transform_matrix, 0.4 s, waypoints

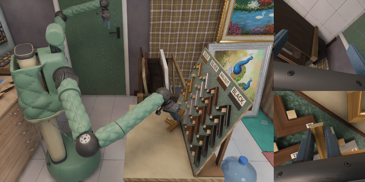R 628 -747 890, 41 -24 -88, -20 92 -34, 20. L 609 376 1240, 0 0 -100, 0 100 0, 110. Base. Camera -27 -1444 1689, 40 75 -54, 88 -47 -1
right matrix: -0.888 -0.197 0.415 0.628 -0.315 0.919 -0.238 -0.747 -0.334 -0.342 -0.878 0.890; gripper: 0.020
left matrix: -1.000 -0.001 -0.003 0.609 -0.001 1.000 0.002 0.376 0.003 0.002 -1.000 1.240; gripper: 0.110
base: 0.000 0.000 0.000

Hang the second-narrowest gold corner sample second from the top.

right matrix: -0.723 -0.033 0.690 0.724 -0.405 0.829 -0.385 -0.674 -0.560 -0.558 -0.612 0.985; gripper: 0.000
left matrix: -1.000 -0.001 -0.002 0.609 -0.001 1.000 0.001 0.376 0.002 0.001 -1.000 1.240
